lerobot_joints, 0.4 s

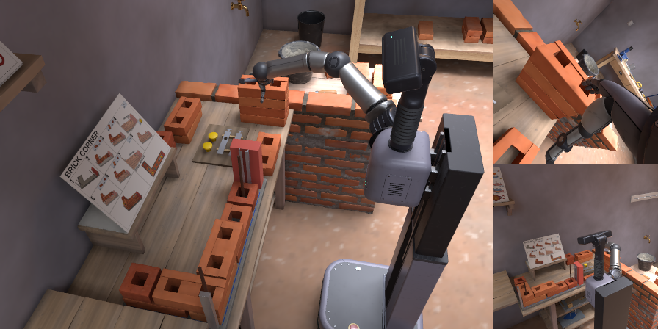R joints 125 41 23 62 -84 -71 98, 560 -472 236, 0 0 -100, 4 -100 0, 81, tips 13 -28 92, 18 107 92, 3 108 93, -10 108 91. Torso joints 757. Base. Camera 217 962 1344, 21 -66 -72, -97 -23 -7
{"j1.pos": 124.9, "j2.pos": 41.4, "j3.pos": 22.6, "j4.pos": 61.8, "j5.pos": -84.3, "j6.pos": -71.2, "j7.pos": 97.6, "grip.pos": 100, "thumb_x.pos": 12.5, "thumb_y.pos": -28.2, "thumb_z.pos": 91.8, "index_x.pos": 17.6, "index_y.pos": 107.1, "index_z.pos": 91.9, "middle_x.pos": 3.1, "middle_y.pos": 107.8, "middle_z.pos": 92.9, "ring_x.pos": -10.5, "ring_y.pos": 107.7, "ring_z.pos": 90.6, "t1.pos": 756.6, "forward.pos": 0.0, "left.pos": 0.0, "turn_left.pos": 0.0}

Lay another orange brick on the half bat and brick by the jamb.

{"j1.pos": 125.6, "j2.pos": 41.4, "j3.pos": 22.4, "j4.pos": 62.7, "j5.pos": -84.5, "j6.pos": -71.4, "j7.pos": 98.2, "grip.pos": 100, "thumb_x.pos": 12.6, "thumb_y.pos": -27.7, "thumb_z.pos": 92.4, "index_x.pos": 17.6, "index_y.pos": 106.9, "index_z.pos": 92.0, "middle_x.pos": 3.1, "middle_y.pos": 107.8, "middle_z.pos": 92.8, "ring_x.pos": -10.4, "ring_y.pos": 107.3, "ring_z.pos": 90.4, "t1.pos": 756.6, "forward.pos": 35.1, "left.pos": -83.4, "turn_left.pos": -0.5}
